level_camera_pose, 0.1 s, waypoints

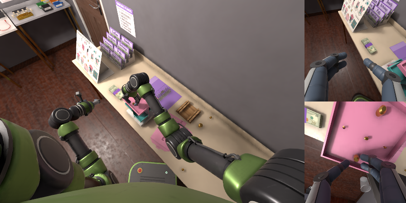R -126 733 419, 2 100 -5, 96 -3 -27, 25, tips 0 -22 145, 12 20 147, -12 20 146. L -367 679 389, -19 70 68, 96 0 27, 40, tips 0 29 146, 12 -28 147, -12 -28 147. Base. Camera 971, 0 87 50, 100 0 0
R469683355502600495596497473025t500500500i500500500m500500500 L408670347481570568596500527040t500500500i500500500m500500500 B500500500

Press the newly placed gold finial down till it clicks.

R474682353501600498596498473025 L408670347481571568597500526040t500499500m500501500
